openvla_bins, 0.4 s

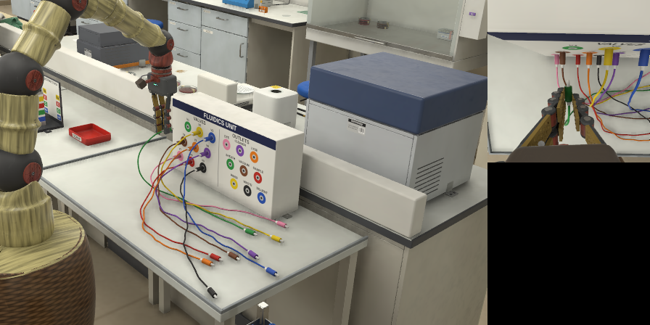R -258 -115 1992, -1 90 43, 72 30 -63, 12. Base. Camera 889, 4 -92 -39

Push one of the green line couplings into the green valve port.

149 124 144 128 133 132 0 128 128 128
